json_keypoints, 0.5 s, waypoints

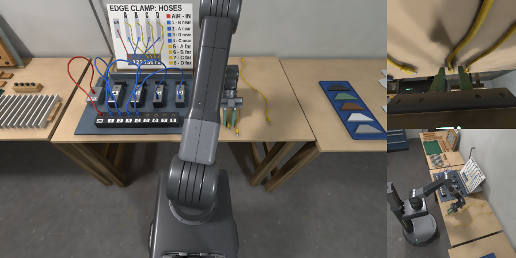R 409 -167 838, -71 0 -71, 0 -100 0, 26. Base. Head 0 55. Camera -95 -1 1514, 57 0 -82, 0 -100 0
{"arm": {"points": [493.7, -166.7, 923.1, 409.0, -143.8, 838.0, 409.0, -190.2, 838.1]}, "base": [0.0, 0.0, 0.000], "head": [-0.001, 0.960]}

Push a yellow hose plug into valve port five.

{"arm": {"points": [493.6, -166.5, 920.9, 408.8, -156.5, 836.0, 408.8, -176.9, 836.0]}, "base": [0.0, 0.1, 0.000]}
